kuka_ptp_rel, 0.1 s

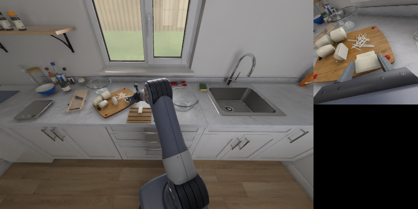R joints -2 56 66 76 21 90, 777 102 980, 73 37 -57, 45 -89 0, 69. Torso joints 528. Base. Camera 21 127 1560, 70 -24 -67, -32 -95 0

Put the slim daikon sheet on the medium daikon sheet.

PTP_REL {A1 -0.21, A2 0.92, A3 -1.63, A4 -1.83, A5 0.01, A6 2.08}
GRIP(66.7)
